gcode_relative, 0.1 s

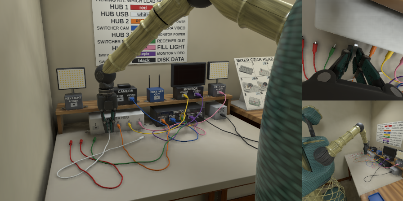R 883 -41 48, 0 0 -100, -40 -92 0, 12. Base. Camera 21 451 431, 73 -63 -26, -65 -76 -1

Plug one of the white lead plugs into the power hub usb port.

G91 G1 X4.3 Y-1.4 Z0.0 A0.0 B0.0 C0.0 S0.2
